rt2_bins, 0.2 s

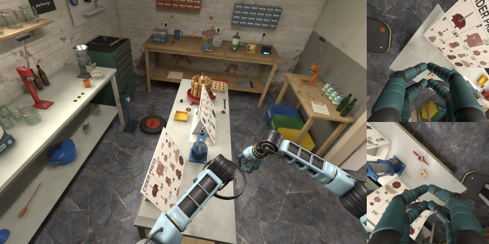R 616 -178 335, 25 5 -97, -93 -25 -25, 0, tips 19 -6 130, 19 7 131, -19 7 130, -19 -7 130. L 555 50 335, 24 8 -97, 93 26 25, 0, tips 19 5 130, 19 -8 130, -19 -7 130, -19 6 130. Base. Camera 225 265 1022, 71 -25 -66, -29 -96 6

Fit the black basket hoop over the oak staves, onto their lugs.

0 128 128 128 128 128 128 255 128 128 128 128 128 128 128 128 128 128 128 128 128 128 128 128 128 128 255 128 128 128 128 128 128 128 128 128 128 128 128 128 157 118
